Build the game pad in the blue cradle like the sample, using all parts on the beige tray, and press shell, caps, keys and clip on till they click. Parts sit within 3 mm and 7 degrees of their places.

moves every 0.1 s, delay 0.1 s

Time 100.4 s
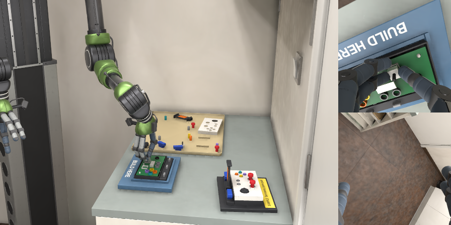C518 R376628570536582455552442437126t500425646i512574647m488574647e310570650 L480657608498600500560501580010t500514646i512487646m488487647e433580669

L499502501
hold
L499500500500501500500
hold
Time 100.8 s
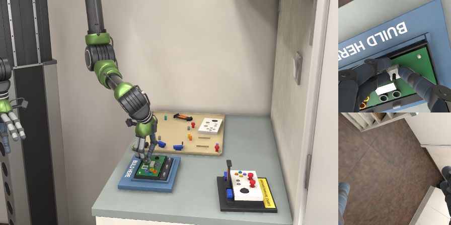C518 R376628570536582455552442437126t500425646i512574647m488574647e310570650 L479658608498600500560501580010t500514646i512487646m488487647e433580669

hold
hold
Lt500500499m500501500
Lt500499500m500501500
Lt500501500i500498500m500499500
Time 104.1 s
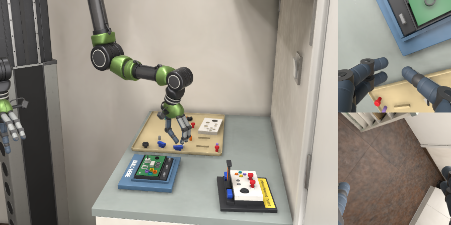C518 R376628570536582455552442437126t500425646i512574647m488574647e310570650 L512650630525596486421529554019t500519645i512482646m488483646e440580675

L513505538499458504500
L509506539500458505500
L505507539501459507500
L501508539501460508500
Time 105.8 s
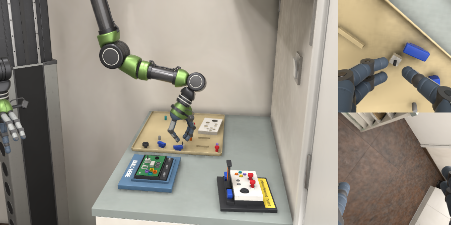C518 R376628570536582455552442437126t500425646i512574647m488574647e310570650 L513661659504599510409508459019t500519645i512482646m488483646e447579680

L500513502
L500510502
L500506501
hold
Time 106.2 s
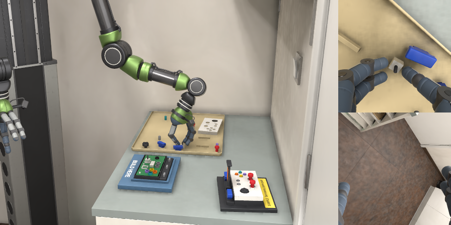C518 R376628570536582455552442437126t500425646i512574647m488574647e310570650 L513666660504599510409508459019t500519645i512482646m488483646e448579679

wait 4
L498499500
hold
hold
hold
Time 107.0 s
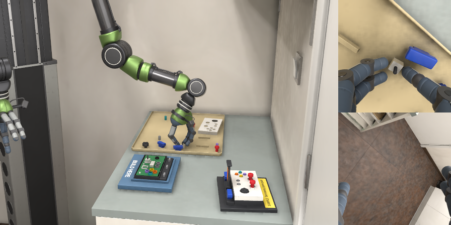C518 R376628570536582455552442437126t500425646i512574647m488574647e310570650 L513666660504599510409508459019t500519645i512482646m488483646e448579679

Lt500495500i500505500m500504500
hold
Li500504500m500504500
hold
Lt500498500i500502500
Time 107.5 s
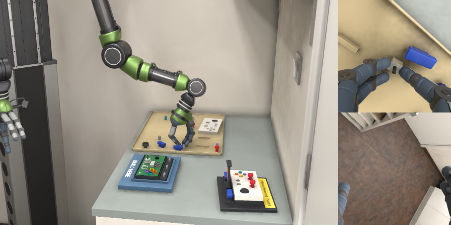C518 R376628570536582455552442437126t500425646i512574647m488574647e310570650 L513666660504599510409508459012t500515646i512486647m488486646e448579679

Li500503500
Lt500497500i500504500
Li500505499
Lt500497499i500506498
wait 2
L499488500
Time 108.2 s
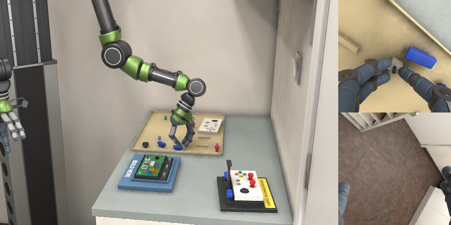C518 R376628570536582455552442437126t500425646i512574647m488574647e310570650 L513666660504599510409508459010t500514646i512487647m488487646e448579679

L499476500
L502465496502496497500
L504461491505492494500
L501461482510484491500
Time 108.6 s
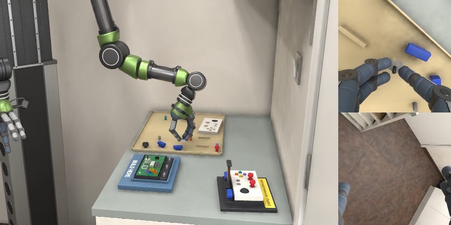C518 R376628570536582455552442437126t500425646i512574647m488574647e310570650 L514656658506599513411511456010t500514646i512487647m488487646e444580680

L497464474514476489500
L491471465514469488500
L487477458511465486500
L482484452506463486500
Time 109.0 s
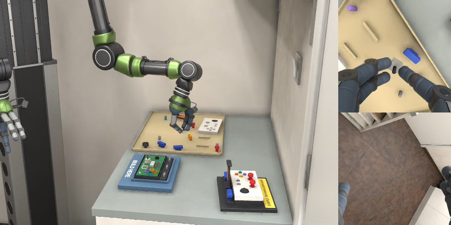C518 R376628570536582455552442437126t500425646i512574647m488574647e310570650 L512645648513594531432532434010t500514646i512487647m488487646e439581678

L476489447502461486500
L470494443497461489500
L464498440493462491500
L461502440488464494500
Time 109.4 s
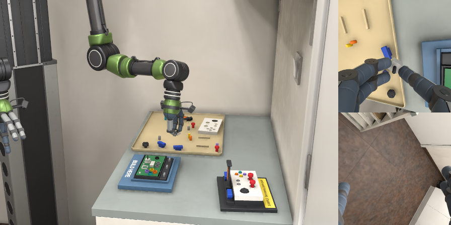C518 R376628570536582455552442437126t500425646i512574647m488574647e310570650 L503642629511592537474538412010t500514646i512487647m488487646e434581678

L459505440486467496500
L458508442484470499500
L458512445483473502500
L460516450483476504500
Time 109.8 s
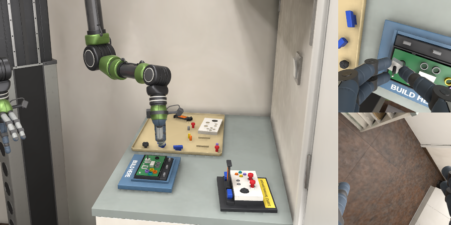C518 R376628570536582455552442437126t500425646i512574647m488574647e310570650 L488645608502597523509523403010t500514646i512487647m488487646e430582678

L465520457484480504500
L473525469488486504500
L482526481491491503500
L491519491
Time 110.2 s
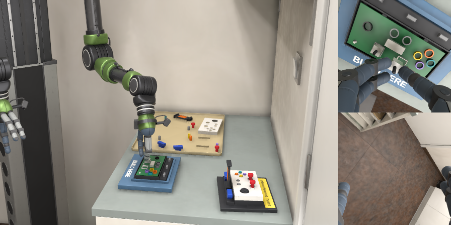C518 R376628570536582455552442437126t500425646i512574647m488574647e310570650 L478653595494600508527509404010t500514646i512487647m488487646e429582679

L496510497
L499503500
hold
hold
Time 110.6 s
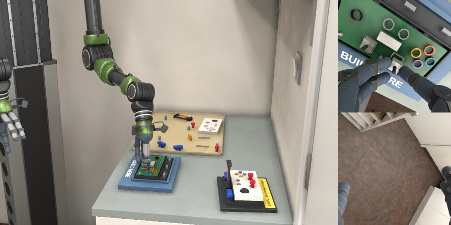C518 R376628570536582455552442437126t500425646i512574647m488574647e310570650 L477655594493600506529507405010t500514646i512487647m488487646e429582679

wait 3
L500500501
hold
hold
L500499501
hold
hold
L500500501501499500500
L501501501501498500500
L501502500
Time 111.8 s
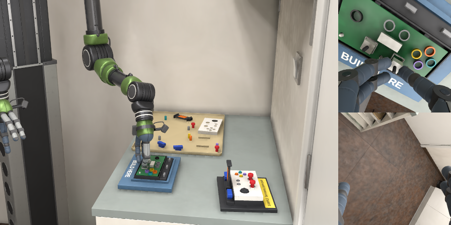C518 R376628570536582455552442437126t500425646i512574647m488574647e310570650 L477656595493600506530508405010t500514646i512487647m488487646e429582678

L500503500
hold
L500502501
L500502501
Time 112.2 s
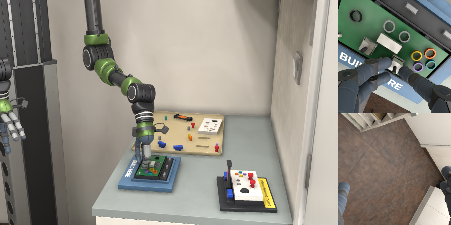C518 R376628570536582455552442437126t500425646i512574647m488574647e310570650 L478657594493600507530508405010t500514646i512487647m488487646e430582678

L500503501
hold
hold
hold
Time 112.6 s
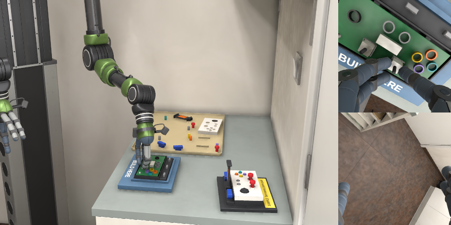C518 R376628570536582455552442437126t500425646i512574647m488574647e310570650 L478657594493600507530508405010t500514646i512487647m488487646e430582678

Lt500500499i500500499
Lt500500499i500500499
Lt500501500i500499500m500499500
Lt500502500i500498500m500497500
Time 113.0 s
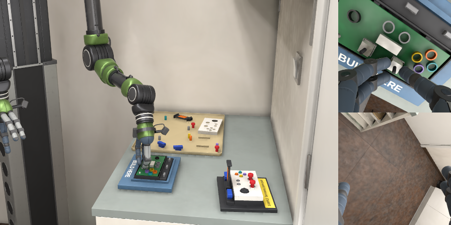C518 R376628570536582455552442437126t500425646i512574647m488574647e310570650 L478657594493600507530508405012t500515645i512486647m488487646e430582678

Lt500503500i500497500m500496500
L499498500t500504500i500497500
L499495501i500497500
L500491501t500501500i500499500
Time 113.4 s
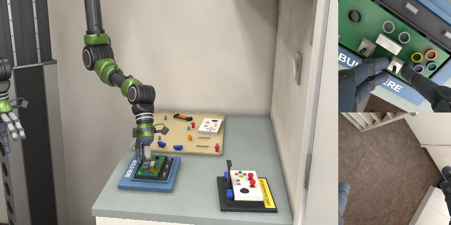C518 R376628570536582455552442437126t500425646i512574647m488574647e310570650 L478657594493600507530508405018t500519646i512483647m488483646e430582678

L500485500
L501481500
L500484500
hold
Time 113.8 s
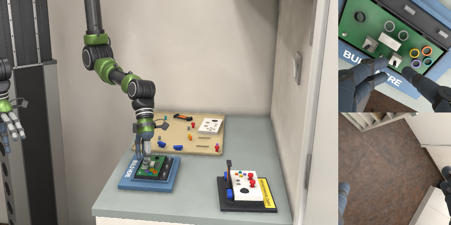C518 R376628570536582455552442437126t500425646i512574647m488574647e310570650 L478652594493600506530508405019t500519646i512482647m488483646e429582679

hold
hold
hold
L504489511500498500500t500497499i500503499m500502499
L509479523500495500500t500491497i500507498m500506498
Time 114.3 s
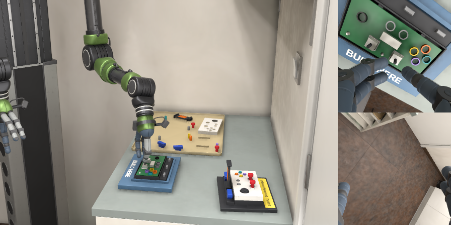C518 R376628570536582455552442437126t500425646i512574647m488574647e310570650 L478650595493600507531508405018t500518645i512483647m488483646e429582679

L515474540500491499500t500497499i500503499m500502499
L519477554500487499500t500492497i500507498m500507498
L523482565500484499500t500501501i500501500m500499501
L525486570500483499500t500495499i500504499m500503500
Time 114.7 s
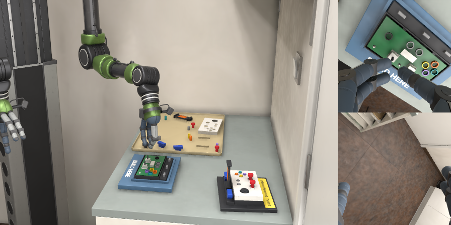C518 R376628570536582455552442437126t500425646i512574647m488574647e310570650 L485642611493600505544507410005t500511643i512489645m488489645e423582688

L526490572500482499500t500505503i500496502m500496502
L527494573501482499500t500504502
L527496573501481499500m500497501
L527498573501481499500i500498500
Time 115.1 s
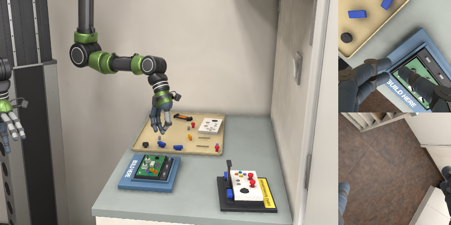C518 R376628570536582455552442437126t500425646i512574647m488574647e310570650 L494640636493600503562507422012t500515645i512486647m488486646e413581692

L528500574501481498500t500501500
L528502574501482498500
L528504574502482498500
L528506573502481499500
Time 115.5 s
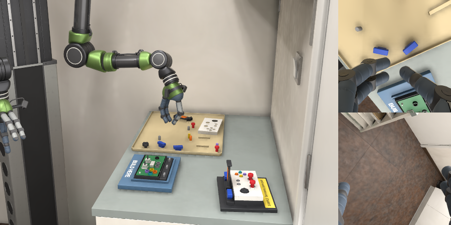C518 R376628570536582455552442437126t500425646i512574647m488574647e310570650 L504640661494600501578506437014t500516645i512485646m488485646e410581688

L528508573502481499500
L528511573501481499500
L527515572501482499500
L527518571502483498500
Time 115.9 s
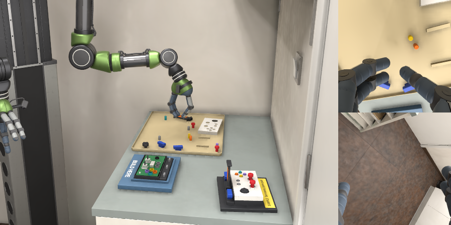C518 R376628570536582455552442437126t500425646i512574647m488574647e310570650 L514643685494600501590506456014t500516645i512485646m488485646e416582684

L525523565502484499500
L522527557502486499500
L516530542501490499500
L510529528501494499500
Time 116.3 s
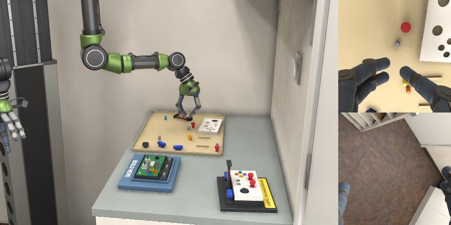C518 R376628570536582455552442437126t500425646i512574647m488574647e310570650 L522652705495600501596505472014t500516645i512485646m488485646e427582685

L505521514
L502510506
hold
hold
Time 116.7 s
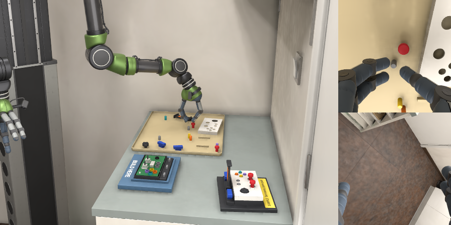C518 R376628570536582455552442437126t500425646i512574647m488574647e310570650 L524658709495600501597505474014t500516645i512485646m488485646e429582686

hold
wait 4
L498506499
L497512499
L497516500
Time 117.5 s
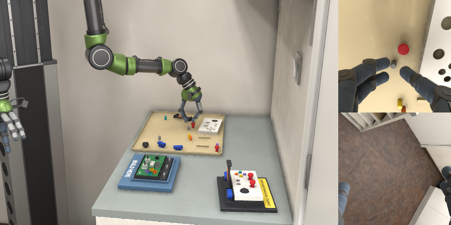C518 R376628570536582455552442437126t500425646i512574647m488574647e310570650 L523659709495600501597505474014t500516645i512485646m488485646e429582686

L498516500
L499513500
L499510500
L499506500
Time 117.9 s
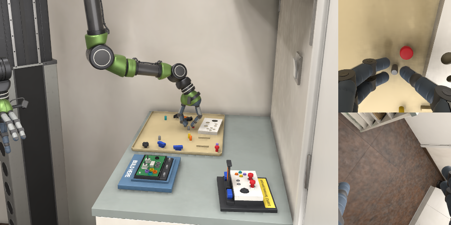C518 R376628570536582455552442437126t500425646i512574647m488574647e310570650 L523664709495600501597505474014t500516645i512485646m488485646e430582686

hold
hold
hold
Lt500495500i500505500m500505500
hold
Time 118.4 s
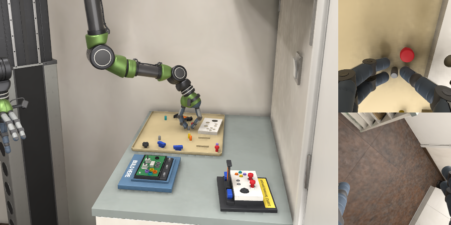C518 R376628570536582455552442437126t500425646i512574647m488574647e310570650 L523665709495600501597505474014t500516645i512485646m488485646e431582686

hold
hold
Lt500497500m500504500
Lt500496499m500505499
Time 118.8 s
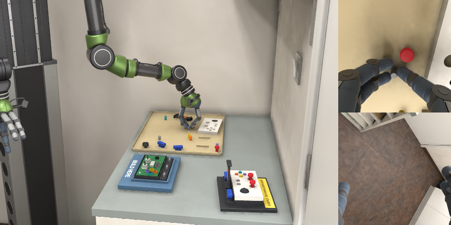C518 R376628570536582455552442437126t500425646i512574647m488574647e310570650 L523665709495600501597505474006t500512646i512490646m488489647e431582686

Lt500496499m500506499
Lt500495499m500507498
Lt500495498m500508497
Lm500508496
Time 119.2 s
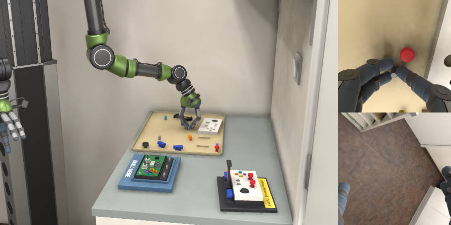C518 R376628570536582455552442437126t500425646i512574647m488574647e310570650 L523665709495600501597505474004t500511646i512490646m488490648e431582686

hold
hold
hold
L500488500
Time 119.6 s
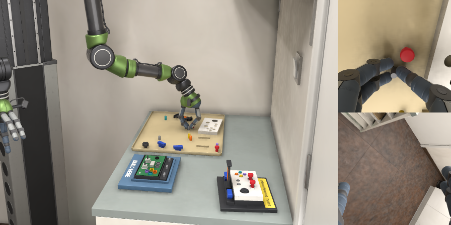C518 R376628570536582455552442437126t500425646i512574647m488574647e310570650 L523665709495600501597505474004t500510646i512490646m488490647e431582686

L499476498
L496470489500503500500
L492472476499508500500
L488477459497515500500
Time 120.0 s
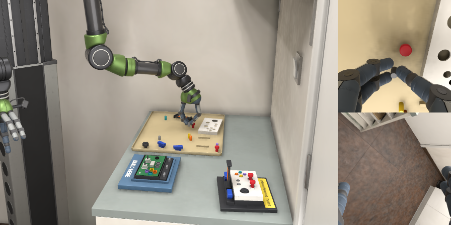C518 R376628570536582455552442437126t500425646i512574647m488574647e310570650 L522658707495600501596505473004t500510646i512490646m488490647e427582685

L485482446496520499500
L482487436495524500500
L481490432495526500500
L481492430494527501500
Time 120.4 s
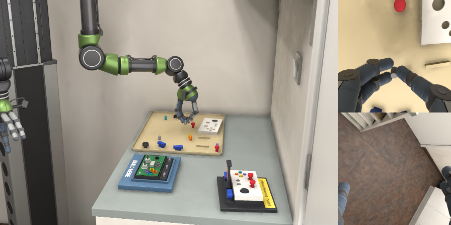C518 R376628570536582455552442437126t500425646i512574647m488574647e310570650 L517652688496600498587503451004t500510646i512490646m488490647e419582684

L480494428494528501500
L481496428493528501500
L480497428494528502500
L480498428494528503500
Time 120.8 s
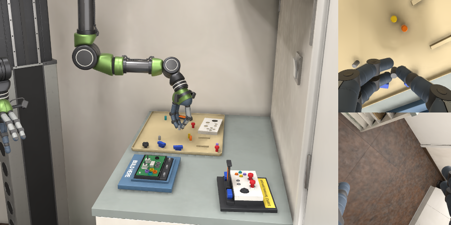C518 R376628570536582455552442437126t500425646i512574647m488574647e310570650 L510650664493600494566500425004t500510646i512490646m488490647e417582685

L481499427494529503500
L481501427494529503500
L481501427494528504500
L481503428495528504500
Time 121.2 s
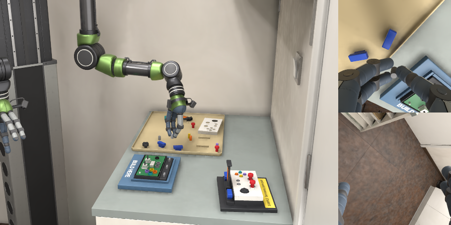C518 R376628570536582455552442437126t500425646i512574647m488574647e310570650 L503650639487599492537497407004t500510646i512490646m488490647e423582685

L482504429495527504500
L483505433496525504500
L484507438496523504500
L486509450497518504500
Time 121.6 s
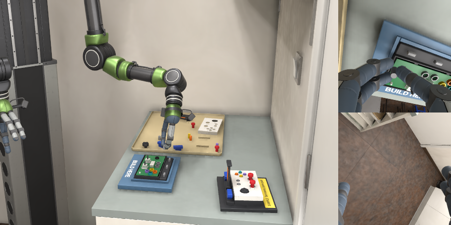C518 R376628570536582455552442437126t500425646i512574647m488574647e310570650 L496652615480598493507494400004t500510646i512490646m488490647e435581679

L489511462498513503500
L494508478
L497504490499503501500
hold
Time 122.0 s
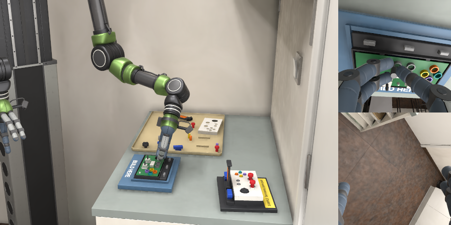C518 R376629570536582455552442437126t500425646i512574647m488574647e310570650 L493655603476597495492493401004t500510646i512490646m488490647e441580673

hold
hold
hold
L500501500
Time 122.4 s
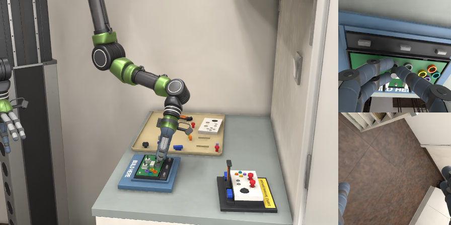C518 R376628570536582455552442437126t500425646i512574647m488574647e310570650 L493655602476597494492492401004t500510646i512490646m488490647e441580673

L500503500500500499500
L500504501
hold
L500501501
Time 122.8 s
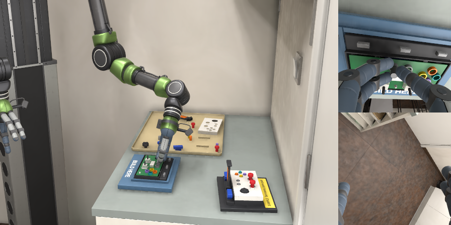C518 R376628570536582455552442437126t500425646i512574647m488574647e310570650 L493656602476597494492492401004t500510646i512490646m488490647e441580673

L501500501500500499500
L499500500503500494500
L497500499506500488500
L495500499508500485500
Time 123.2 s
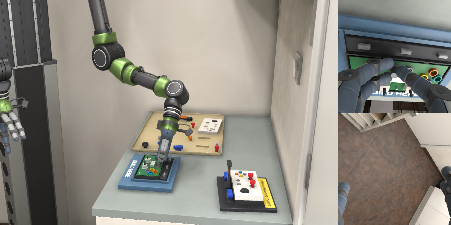C518 R376628570536582455552442437126t500425646i512574647m488574647e310570650 L493657602482598497491495400004t500510646i512490646m488490647e439580673

L494500499508500484500
L496500499506500487500
L496500499504501491500
hold
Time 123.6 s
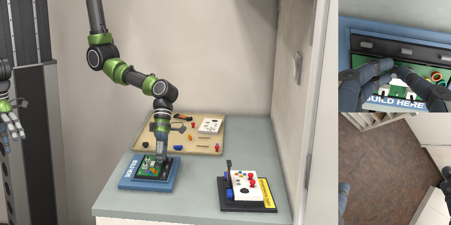C518 R376628570536582455552442437126t500425646i512574647m488574647e310570650 L492657602498600505491505401004t500510646i512490646m488490647e435581676

hold
hold
hold
hold
L499500501
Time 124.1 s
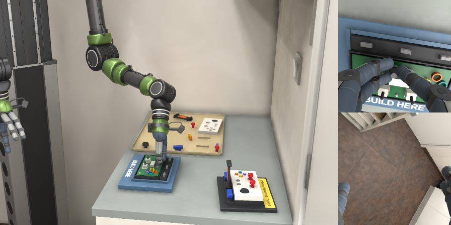C518 R376628570536582455552442437126t500425646i512574647m488574647e310570650 L492657602499600505490505401004t500510646i512490646m488490647e434581676

L499500502
hold
hold
hold
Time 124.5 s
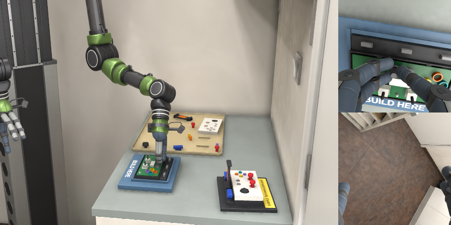C518 R376628570536582455552442437126t500425646i512574647m488574647e310570650 L492657602499600505490505401004t500510646i512490646m488490647e434581676

Lt500501500m500501500
Lt500501500m500501500
Li500499500m500499500
Lt500501500i500497500m500498500
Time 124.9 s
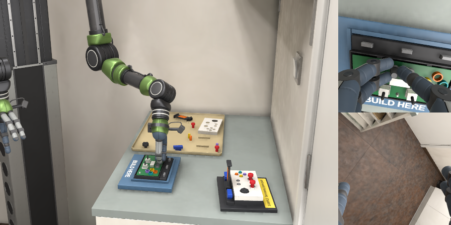C518 R376628570536582455552442437126t500425646i512574647m488574647e310570650 L492657602499600505490505401006t500512646i512490646m488489647e434581676

Lt500502500i500496500m500497500
Lt500503500i500497500m500497500
hold
hold
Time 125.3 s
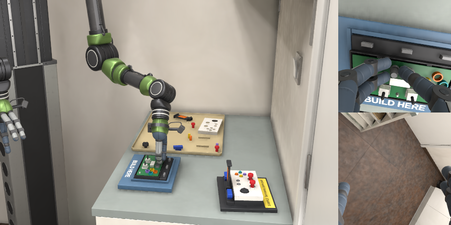C518 R376628570536582455552442437126t500425646i512574647m488574647e310570650 L492657602499600505490505401011t500515646i512487646m488486647e434581676

hold
Lm500500499
hold
L499499500
L499498500i500499500
L499495500
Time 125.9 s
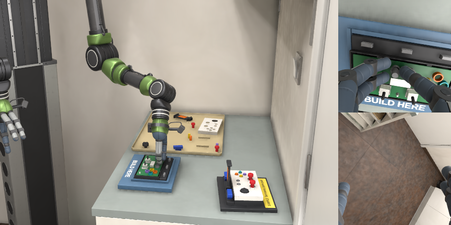C518 R376628570536582455552442437126t500425646i512574647m488574647e310570650 L492657602499600505490505401012t500515646i512486646m488486646e434581676

L499491501
L499485501
L500481500
L500484500
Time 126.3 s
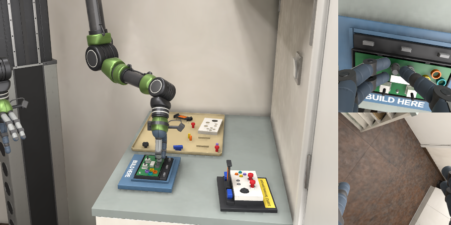C518 R376628570536582455552442437126t500425646i512574647m488574647e310570650 L492654602499600505491505401013t500515646i512486646m488486646e433581677

hold
hold
hold
hold
